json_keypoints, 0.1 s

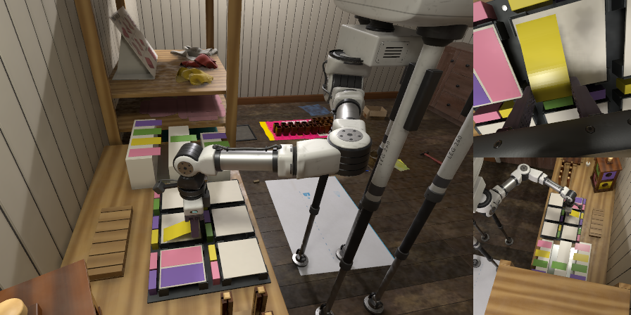R 744 235 59, 0 -1 -100, 0 -100 1, 50. Base. Camera 753 798 659, -18 -82 -55, -98 19 4
{"arm": {"points": [744.6, 235.5, 178.9, 743.9, 269.8, 58.7, 744.3, 200.0, 59.1]}, "base": [0.0, 0.0, 0.000]}

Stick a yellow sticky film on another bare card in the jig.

{"arm": {"points": [744.1, 235.2, 167.2, 743.7, 267.1, 47.1, 744.0, 202.3, 47.3]}, "base": [0.1, 0.2, 0.000]}
